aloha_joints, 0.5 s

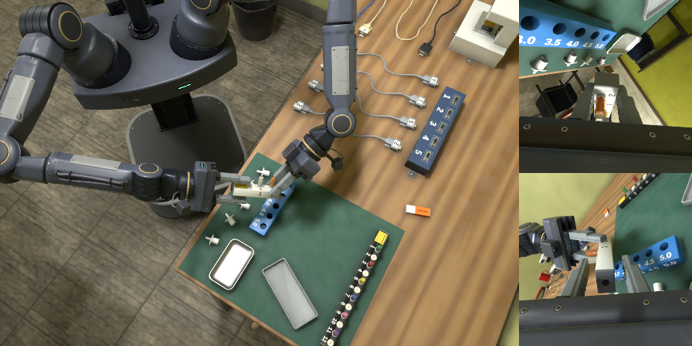R joints 30 87 61 93 -44 8 -4, 549 115 125, 30 92 -27, 52 -39 -76, 44. L joints 39 52 26 87 30 46 19, 564 187 112, 28 -82 -50, 81 -8 59, 29. Torso joints 539. Camera 935 40 1084, -39 12 -91, 33 95 -2
[0.680, 0.908, 0.451, 1.513, 0.528, 0.806, 0.323, 0.27, 0.529, 1.523, 1.070, 1.626, -0.772, 0.146, -0.068, 0.40, 0.539]

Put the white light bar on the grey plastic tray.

[0.680, 0.909, 0.454, 1.517, 0.538, 0.788, 0.326, 0.00, 0.722, 1.445, 1.133, 1.775, -0.753, 0.221, -0.098, 0.40, 0.539]
